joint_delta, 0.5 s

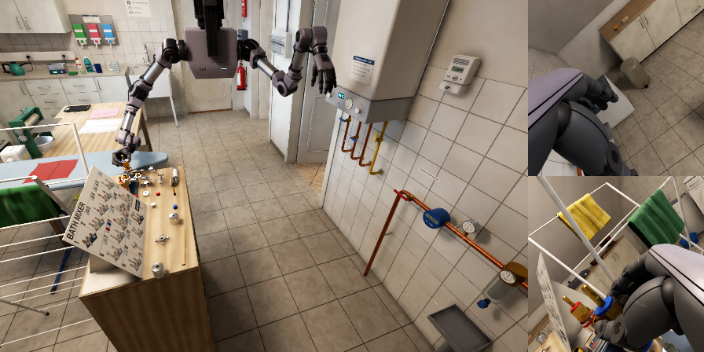R joints -26 43 61 -143 -41 -83, 367 -536 117, 90 40 -16, 42 -91 7, 25, tips 20 25 124, 22 65 125, 5 65 125, -12 43 56, -28 40 51. L joints 57 26 95 27 -115 3, 593 424 530, 0 0 -100, -100 0 0, 96, tips 15 12 123, 26 -105 124, 5 -106 125, -16 -106 122, -40 -102 103. Torso joints 765. Base. Camera 1658 -108 831, -80 22 -57, 25 97 3

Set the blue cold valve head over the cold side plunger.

R510490483480499510485t500523493i499488496m500491497r500500500l500500500 L500501500501499500500t500500500 B500500500
